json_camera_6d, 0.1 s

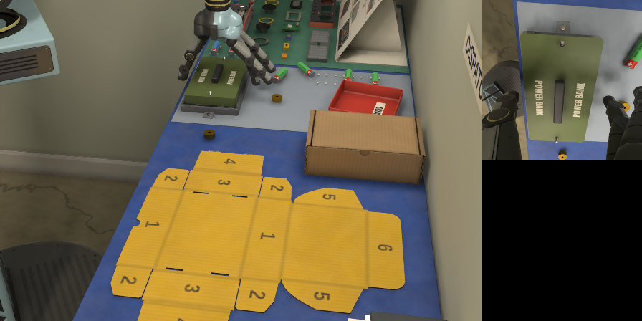R -53 -210 1620, 0 82 57, 99 8 -12, 152, tips 0 -92 176, 30 124 157, 0 91 178, -30 125 157. Base. Camera 1610, 0 -82 -57
{"arm": {"position": [-0.053, -0.210, 1.620], "rotation": [0.146, -0.560, 0.815, 0.989, 0.079, -0.123], "gripper": 0.152, "thumb": [0.000, -0.092, 0.176], "index": [0.030, 0.124, 0.157], "middle": [0.000, 0.091, 0.178], "ring": [-0.030, 0.125, 0.157]}, "base": [0.000, 0.000, 0.000]}

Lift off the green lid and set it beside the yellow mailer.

{"arm": {"position": [-0.053, -0.210, 1.620], "rotation": [0.146, -0.561, 0.815, 0.989, 0.078, -0.123], "gripper": 0.152, "thumb": [0.000, -0.089, 0.176], "index": [0.030, 0.124, 0.157], "middle": [0.000, 0.087, 0.178], "ring": [-0.030, 0.125, 0.157]}, "base": [0.000, 0.000, 0.000]}
